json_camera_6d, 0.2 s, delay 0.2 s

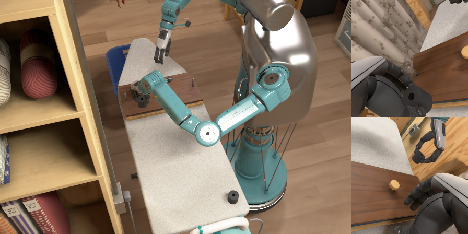R -54 -274 1792, -1 65 76, -46 68 -58, 42, tips 15 19 124, 21 75 126, 4 75 125. L -144 -71 1641, 2 64 77, 71 53 -46, 29, tips 16 -22 124, 22 -68 126, 4 -65 125. Base. Camera 2224, -1 -64 -77
{"right": {"position": [-0.054, -0.274, 1.792], "rotation": [0.890, 0.350, -0.291, -0.455, 0.676, -0.580], "gripper": 0.042, "thumb": [0.015, 0.019, 0.124], "index": [0.021, 0.075, 0.126], "middle": [0.004, 0.075, 0.125]}, "left": {"position": [-0.144, -0.071, 1.641], "rotation": [0.700, -0.557, 0.447, 0.714, 0.530, -0.458], "gripper": 0.029, "thumb": [0.016, -0.022, 0.124], "index": [0.022, -0.068, 0.126], "middle": [0.004, -0.065, 0.125]}, "base": [0.000, 0.000, 0.000]}

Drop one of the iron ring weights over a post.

{"right": {"position": [-0.037, -0.350, 1.854], "rotation": [0.905, 0.327, -0.273, -0.426, 0.695, -0.579], "gripper": 0.042, "thumb": [0.015, 0.018, 0.124], "index": [0.021, 0.076, 0.126], "middle": [0.004, 0.075, 0.125]}, "left": {"position": [-0.201, -0.120, 1.682], "rotation": [0.589, -0.624, 0.513, 0.808, 0.450, -0.381], "gripper": 0.014, "thumb": [0.018, -0.046, 0.118], "index": [0.020, -0.049, 0.119], "middle": [0.004, -0.060, 0.124]}, "base": [0.000, 0.000, 0.000]}
